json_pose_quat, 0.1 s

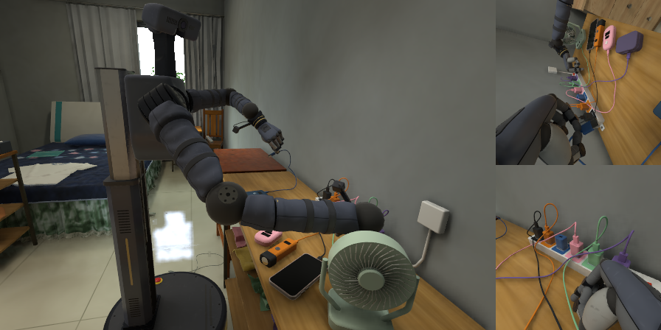R 578 -337 38, -23 57 -79, 92 38 0, 0, tips 21 44 80, 17 48 125, 6 43 75, -10 40 66, -21 35 61. L 486 50 203, 56 5 -82, -10 99 -1, 0, tips 15 -39 107, 19 -52 109, 7 -45 63, -10 -43 56, -22 -41 51. Base. Camera 182 -942 442, 17 95 -28, 99 -17 3
{"right": {"position": [0.578, -0.337, 0.038], "rotation": [0.270, -0.524, -0.787, -0.183], "gripper": 0.000, "thumb": [0.021, 0.044, 0.080], "index": [0.017, 0.048, 0.125], "middle": [0.006, 0.043, 0.075], "ring": [-0.010, 0.040, 0.066], "little": [-0.021, 0.035, 0.061]}, "left": {"position": [0.486, 0.050, 0.203], "rotation": [0.296, -0.051, 0.954, 0.010], "gripper": 0.000, "thumb": [0.015, -0.039, 0.107], "index": [0.019, -0.052, 0.109], "middle": [0.007, -0.045, 0.063], "ring": [-0.010, -0.043, 0.056], "little": [-0.022, -0.041, 0.051]}, "base": [0.000, 0.000, 0.000]}

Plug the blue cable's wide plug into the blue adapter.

{"right": {"position": [0.578, -0.337, 0.039], "thumb": [0.021, 0.044, 0.081], "index": [0.017, 0.048, 0.124], "middle": [0.007, 0.043, 0.075], "ring": [-0.010, 0.040, 0.067], "little": [-0.020, 0.034, 0.061]}, "left": {"position": [0.506, 0.003, 0.206], "rotation": [0.349, -0.051, 0.936, 0.008], "thumb": [0.019, -0.050, 0.100], "index": [0.021, -0.041, 0.101], "ring": [-0.010, -0.043, 0.057], "little": [-0.021, -0.041, 0.052]}}
